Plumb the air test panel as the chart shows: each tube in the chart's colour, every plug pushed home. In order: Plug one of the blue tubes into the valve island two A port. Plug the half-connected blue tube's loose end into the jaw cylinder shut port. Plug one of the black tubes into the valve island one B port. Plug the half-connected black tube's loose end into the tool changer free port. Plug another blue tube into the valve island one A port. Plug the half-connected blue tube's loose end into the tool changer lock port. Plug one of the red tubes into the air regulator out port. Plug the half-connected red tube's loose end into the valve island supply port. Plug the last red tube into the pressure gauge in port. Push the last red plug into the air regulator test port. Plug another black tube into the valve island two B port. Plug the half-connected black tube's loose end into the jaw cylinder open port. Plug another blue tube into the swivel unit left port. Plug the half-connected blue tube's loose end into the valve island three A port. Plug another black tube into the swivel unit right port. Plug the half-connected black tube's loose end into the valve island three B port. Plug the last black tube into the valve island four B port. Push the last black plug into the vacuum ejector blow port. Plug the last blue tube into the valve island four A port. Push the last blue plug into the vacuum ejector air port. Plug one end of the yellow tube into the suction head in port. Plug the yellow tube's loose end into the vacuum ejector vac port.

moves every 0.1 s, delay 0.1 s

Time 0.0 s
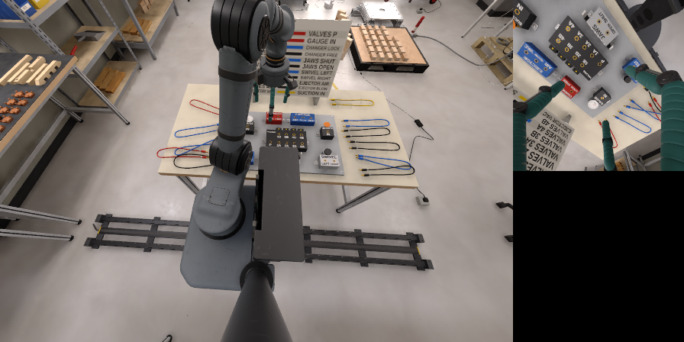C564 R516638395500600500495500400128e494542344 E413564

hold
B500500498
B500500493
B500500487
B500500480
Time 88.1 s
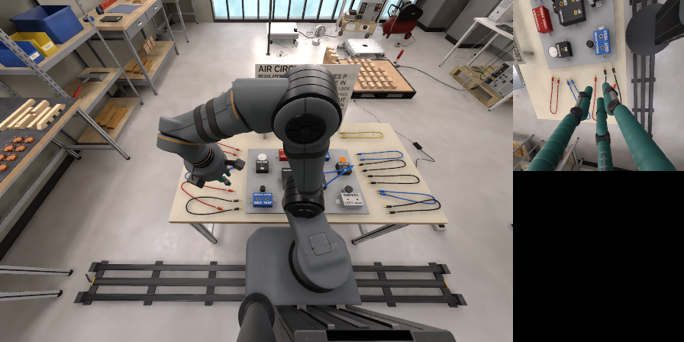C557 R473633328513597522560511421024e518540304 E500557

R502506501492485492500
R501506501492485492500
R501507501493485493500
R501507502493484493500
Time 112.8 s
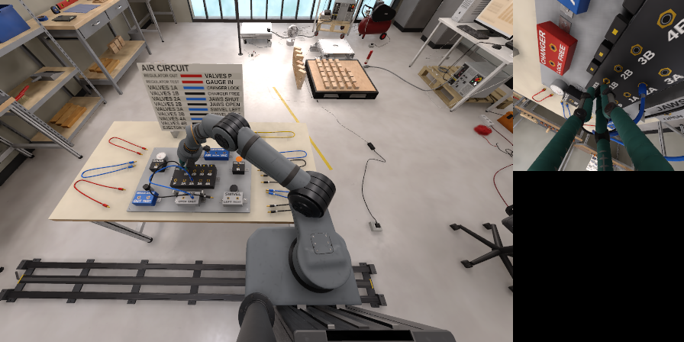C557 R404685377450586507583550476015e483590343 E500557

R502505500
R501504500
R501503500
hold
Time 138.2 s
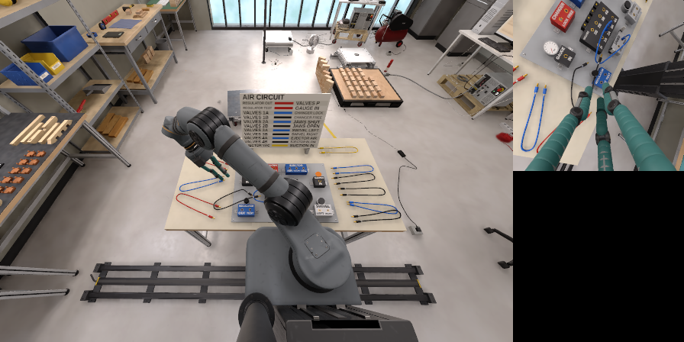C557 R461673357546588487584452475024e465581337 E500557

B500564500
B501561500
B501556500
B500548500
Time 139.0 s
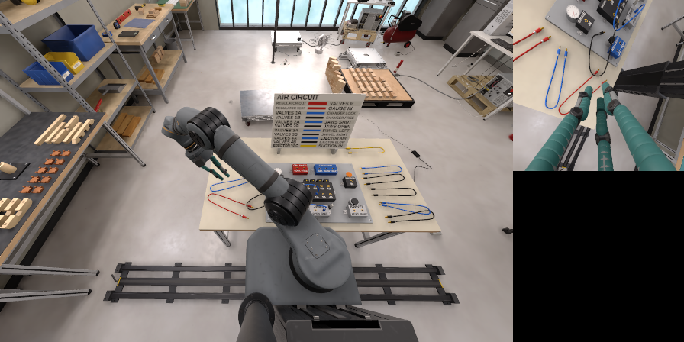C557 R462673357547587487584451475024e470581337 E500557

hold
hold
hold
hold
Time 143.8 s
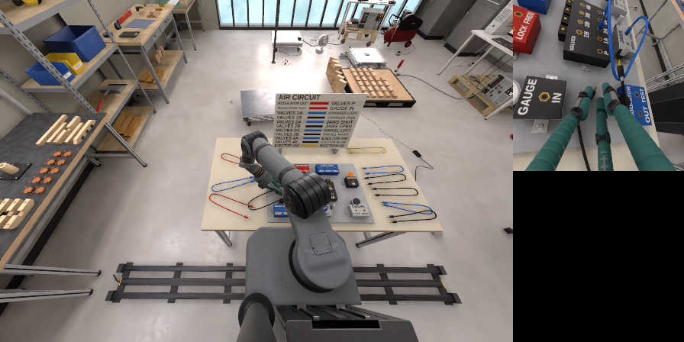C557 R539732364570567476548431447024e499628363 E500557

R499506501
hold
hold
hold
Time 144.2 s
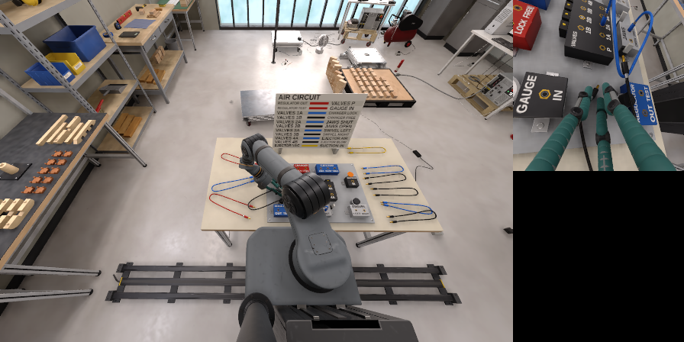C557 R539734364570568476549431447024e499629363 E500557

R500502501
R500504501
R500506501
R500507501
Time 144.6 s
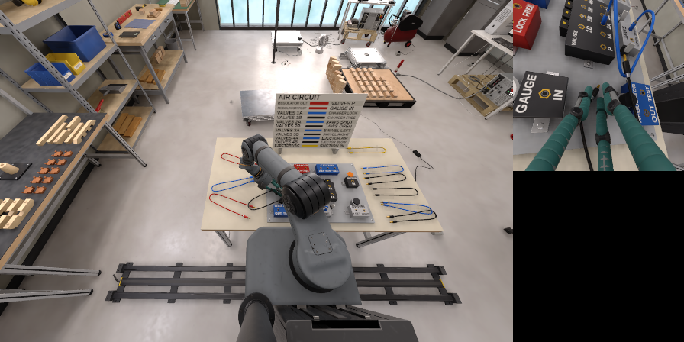C557 R539735364570568476549431447024e500631362 E500557

R500506501
R500504501
hold
hold
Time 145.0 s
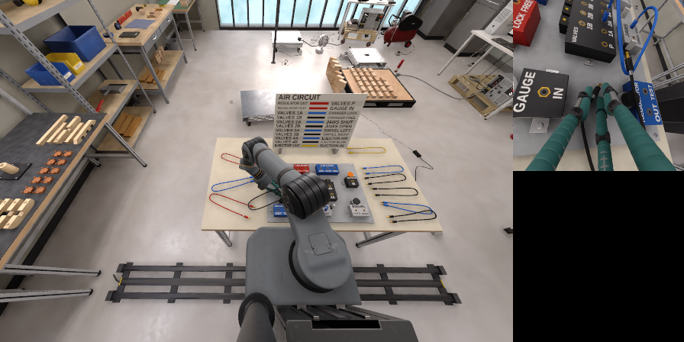C557 R539737365570567476548431447024e500633362 E500557

R501502502501499501476
hold
hold
hold
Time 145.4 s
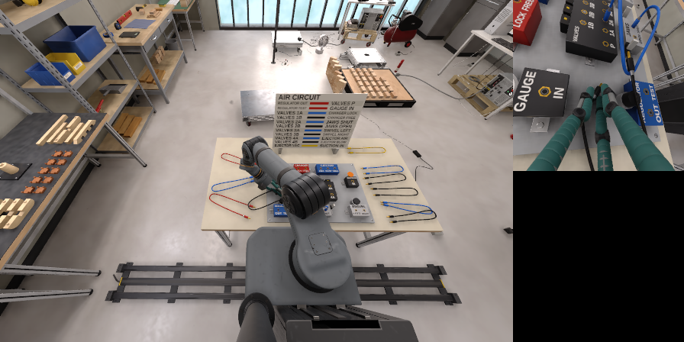C557 R539737365569568477550431447017e500632362 E500557

hold
hold
hold
hold
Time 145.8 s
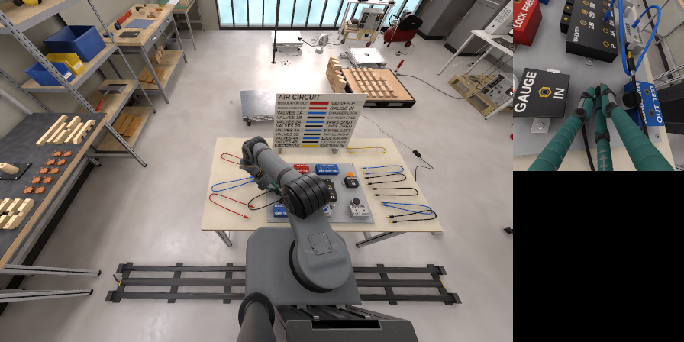C557 R539737365569568477550431447015e500632362 E500557

hold
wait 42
R500497499
R500493498
R500486498
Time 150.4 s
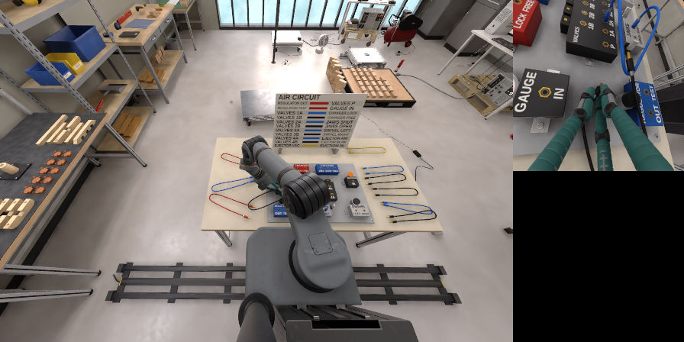C557 R539736364569568477550432447015e500632362 E500557

R501481498
R501478498
R500477497
R500482498
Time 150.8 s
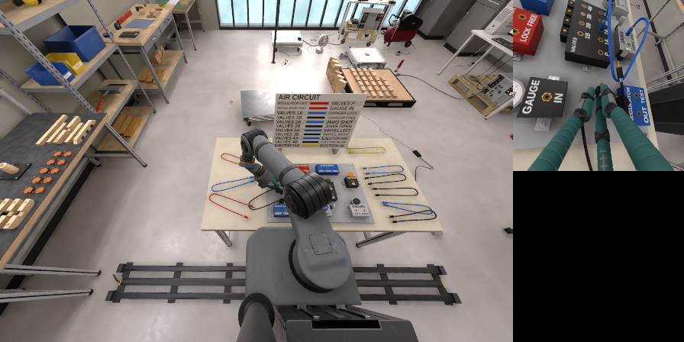C557 R539727363569569477550432446015e499620364 E500557

R500488499
hold
R500498500
hold
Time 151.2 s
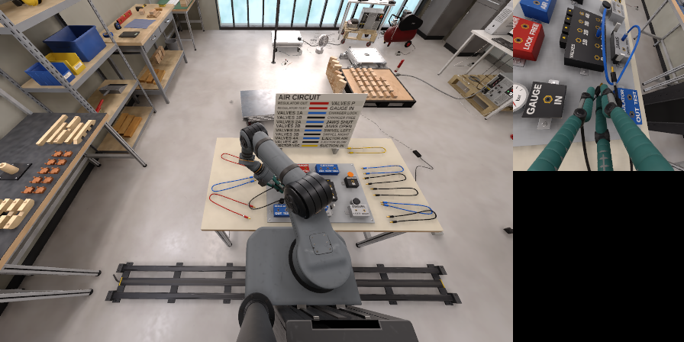C557 R539723363569568477550432447015e499617364 E500557

hold
hold
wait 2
R500495500
R500489500
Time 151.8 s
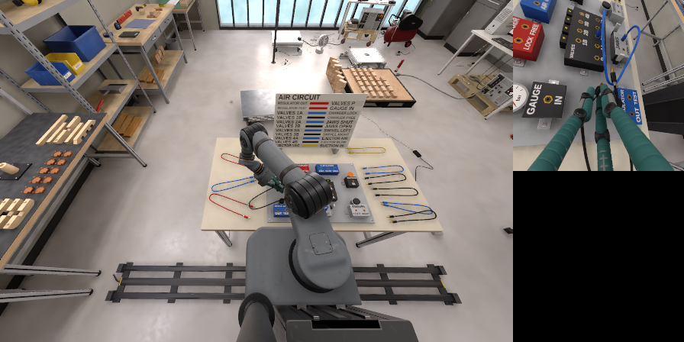C557 R539723363569568477550431447015e499617364 E500557

R500480500
R501471500
R500462500
R500458499
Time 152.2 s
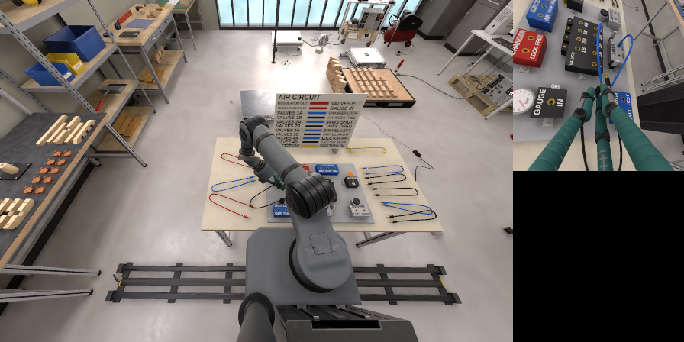C557 R539713363569569477550432446015e499608364 E500557

R501457499
R502457500499500499500
R504463501500497500500
R507471501500494502500
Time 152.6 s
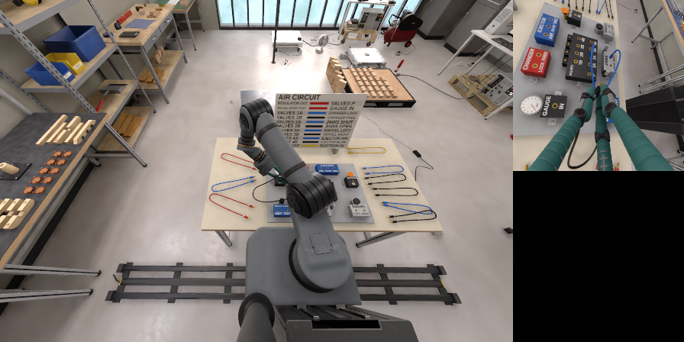C557 R540694363569569478551433447015e501591362 E500557

R510480502501490503500
R513488503501487505500
R515493503501484507500
R516495503501484508500
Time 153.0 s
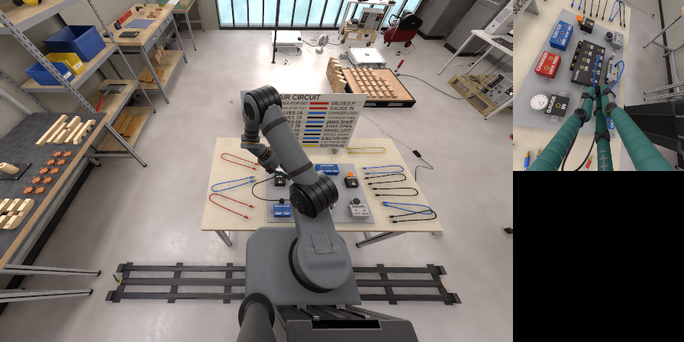C557 R544687365566574491564437455015e505577357 E500557

R517495503502484508500
R517496503502484508500e529481484
R517497504501485509500e534483486
R517498504501487510500
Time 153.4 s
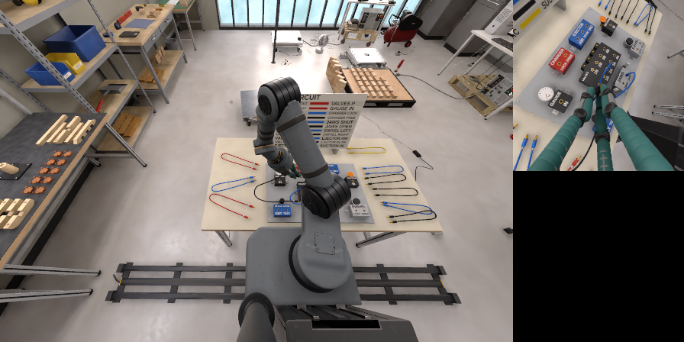C557 R552685366557582509580447472015e515568351 E500557

R517499504500491513500
R517500504499493515500
R518501504499495517500
R519502504499497518500
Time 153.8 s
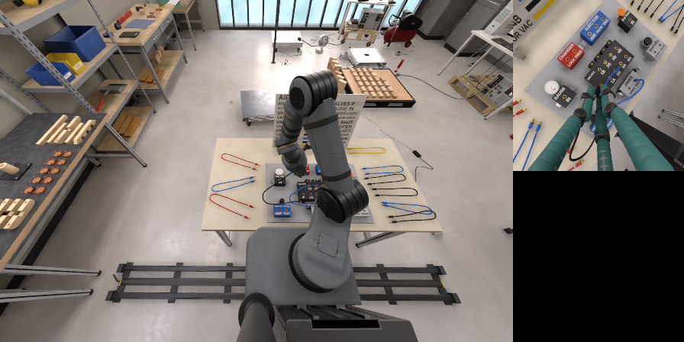C557 R560685368535593515593468485015e540559345 E500557

R519502505498498519500
R517502506498498518500
R513502505499499513500
R508501503500499508500
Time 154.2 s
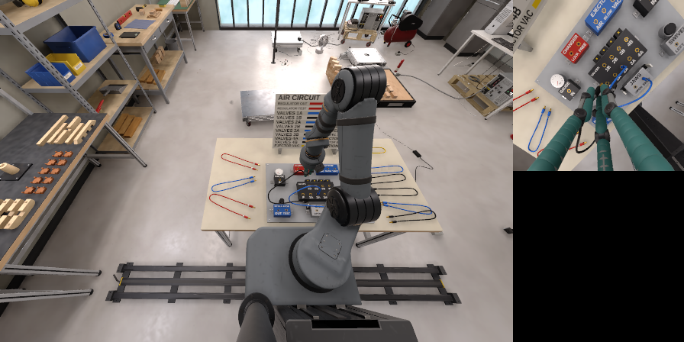C557 R567687370510599513599491488015e561557344 E500557

R505501502499499506500
R505501502499500505500
R505501504499500505500
R506501504500499505500
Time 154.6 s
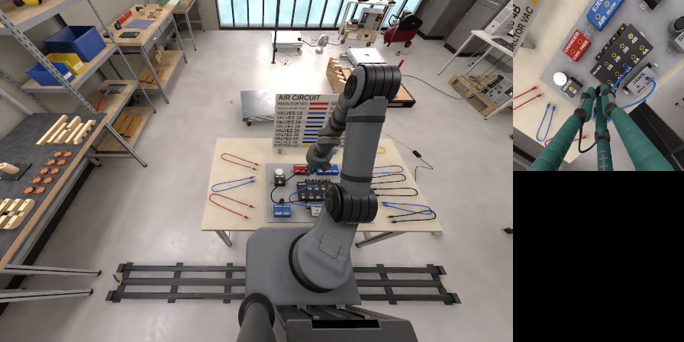C557 R569687371503599512599498489015e566557345 E500557

R505501502500499506500e509501504
R507501501500499507500e511503502
R507501500499499508500
R508501501498500508500
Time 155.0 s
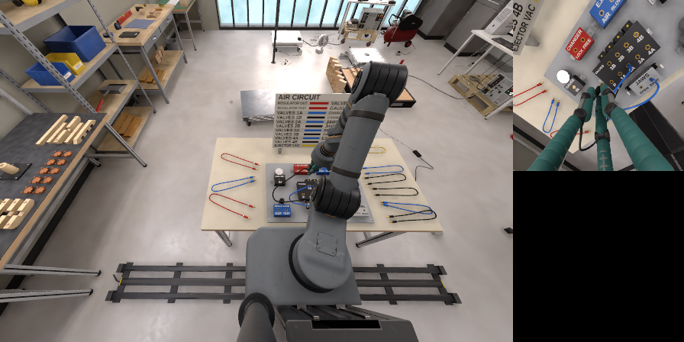C557 R572687372491599512599510491015e573557347 E500557

R511502501498500508500
R514502503499499512500
R516503505499498516500
R518504506499498518500
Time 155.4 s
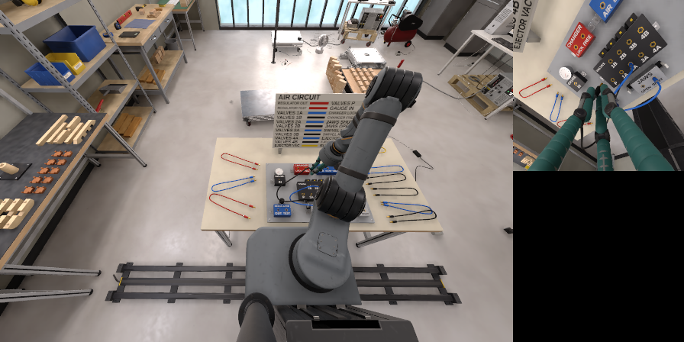C557 R576688373477597509597523492015e581560347 E500557

R518506506499498518500
R515511505499499516500
R512518504500499513500
R507527503501499508500
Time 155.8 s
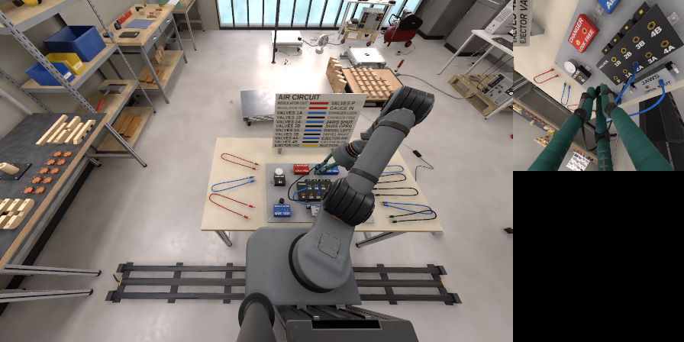C557 R583692375454589504588546493015e599573348 E500557

R504534502501500504500
R501538501
R501537500
R500532500
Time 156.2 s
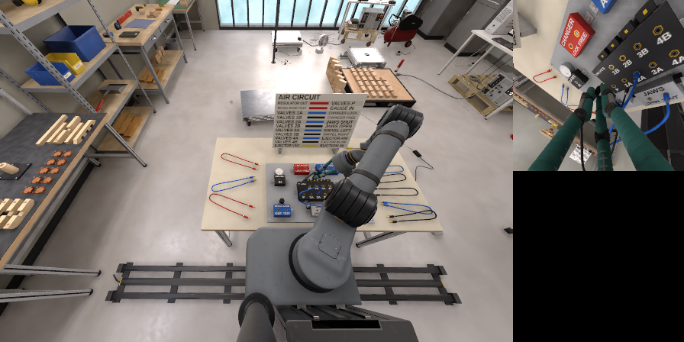C557 R584709375448585504585552494015e608592352 E500557

R500525500
R500518501
R500511501
R500505500
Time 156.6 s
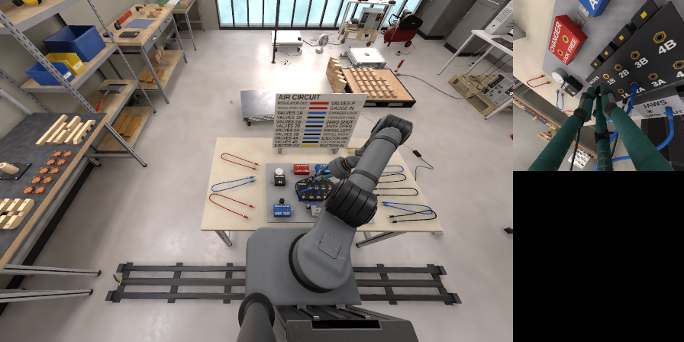C557 R584717375448586505585552494015e609599353 E500557

hold
hold
hold
hold
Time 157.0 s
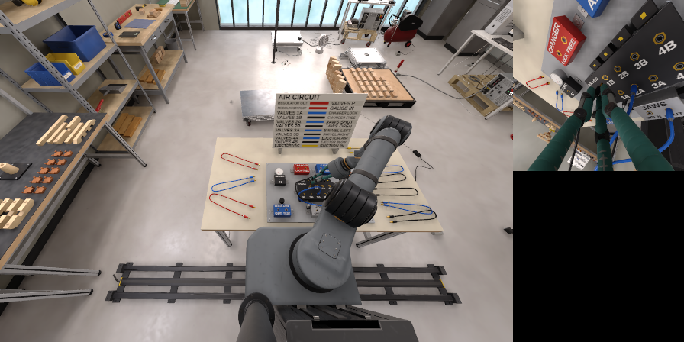C557 R584718375449586505586551494015e609600353 E500557

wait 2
R501502500
R502506501500500501500
R503509501500500502500
R503510500500500502500
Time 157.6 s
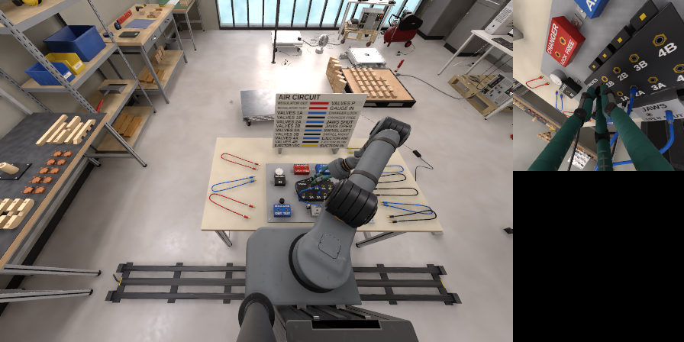C557 R585719376448585505585552494015e609601353 E500557

R501509500
R498508500500501501500
R498507500
R499506499
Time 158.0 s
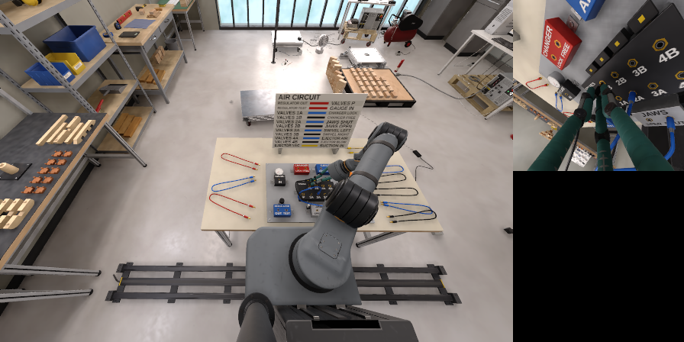C557 R585723375446584505584554493015e610607353 E500557

R500504500
R500502500
R500502500
hold
hold
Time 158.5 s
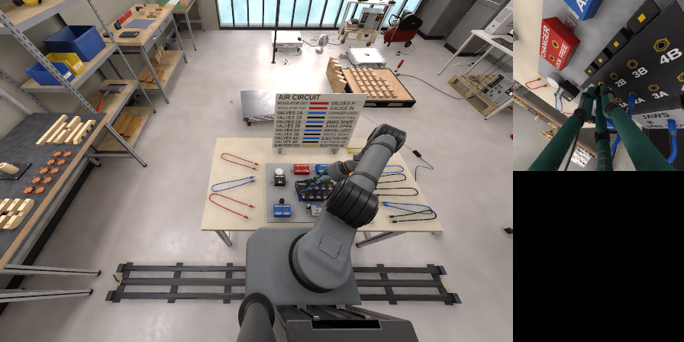C557 R585725375446584505584554493015e611608353 E500557

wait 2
R500502500
R500503500
R501506500
R500508500
R500509500
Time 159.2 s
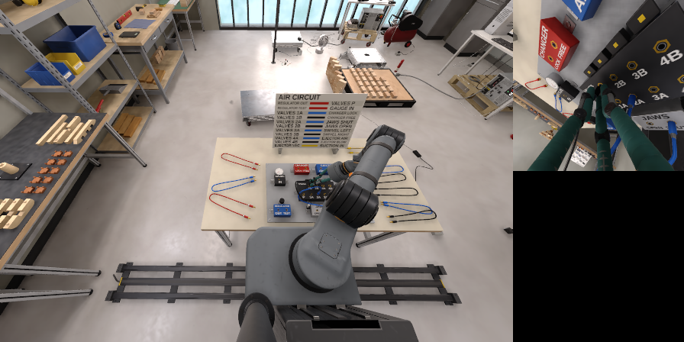C557 R585726376446584505584555493015e611610353 E500557

R500509500
R500510500
R500509500
R500506500
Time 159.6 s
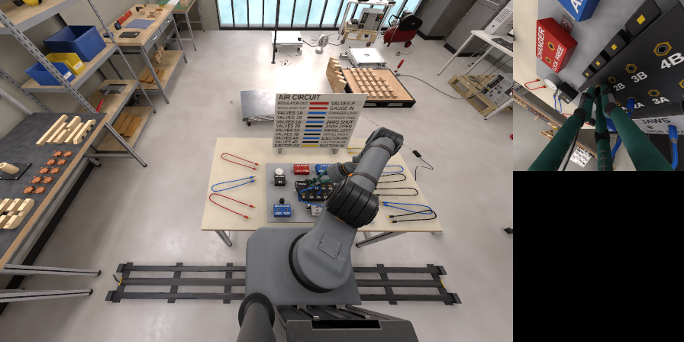C557 R585727376445583505583555494015e611612353 E500557

hold
hold
hold
hold
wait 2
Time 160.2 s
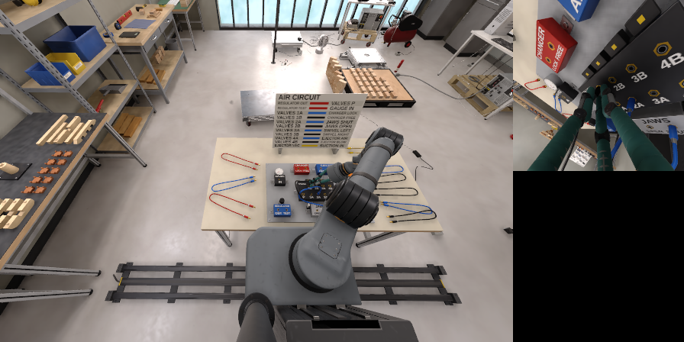C557 R585727376445583505583555494015e611612353 E500557

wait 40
R500503500
R500501500500500498510
R500500500500500499509
hold
hold
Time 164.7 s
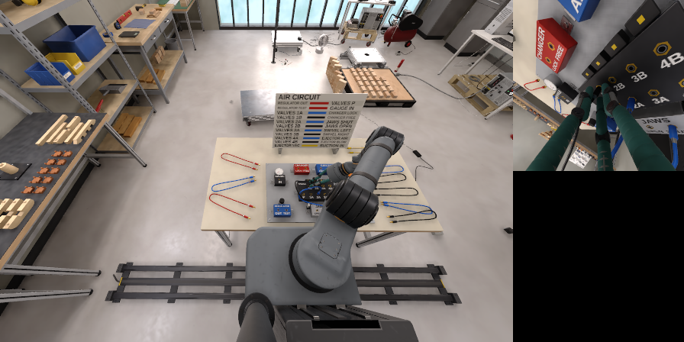C557 R585727375446584506584554494024e611611353 E500557

R500500500
R501499500
R503497500
R505492500
